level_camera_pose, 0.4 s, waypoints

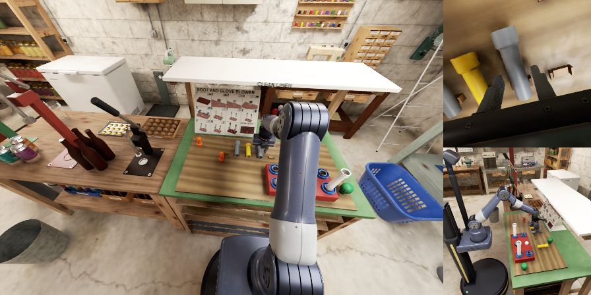R 226 655 581, 1 100 9, 99 0 -12, 44. Base. Camera 703, 0 73 68, 100 0 0
R557664395501600509599500488044 B500500500

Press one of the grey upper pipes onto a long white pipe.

R557668396501600509599500488044
